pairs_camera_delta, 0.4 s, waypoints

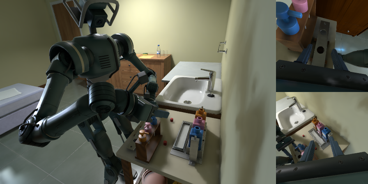R 72 63 475, 76 24 61, 53 31 -79, 43. L 27 166 789, -27 92 -28, -88 -12 46, 56. Base. Camera 546, -8 -91 -42

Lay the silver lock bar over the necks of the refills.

L: position x=-4 y=+38 z=+2 rotation rx=-0.1 ry=-0.6 rz=+0.2 | base forward=+0 left=+0 turn_left=+0.0
